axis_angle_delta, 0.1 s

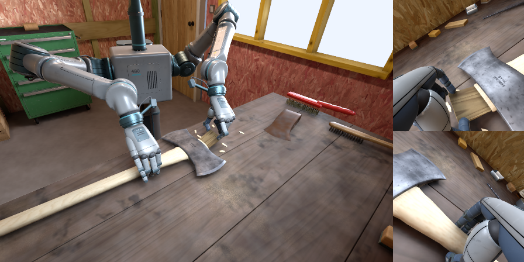R 614 -80 985, 0 0 -100, 96 28 0, 35, tips 11 18 122, 21 70 123, 4 67 123, -12 67 120, -28 100 99. L 551 147 1004, 1 -22 -97, -99 -17 3, 24, tips 16 -18 108, 17 -80 106, 7 -33 70, -8 -29 64, -17 -31 56. Camera 1084 -144 1437, -76 33 -57, 37 93 4

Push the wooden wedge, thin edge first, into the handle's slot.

right position: 0.0 -0.2 0.1; rotation: -0.19 -0.07 0.98 0.6; gripper: 2.0; thumb: -0.1 4.1 -1.7; index: -0.1 -2.6 -0.8; middle: 0.0 -1.0 -0.3; ring: 0.1 -0.6 -0.1; little: 0.0 0.0 0.0
left position: 0.0 -0.3 -0.2; gripper: 0.9; thumb: 0.0 -1.8 -0.7; index: 0.3 2.0 -0.8; middle: 0.0 0.0 0.0; ring: 0.0 0.0 -0.2; little: 0.1 0.0 0.1
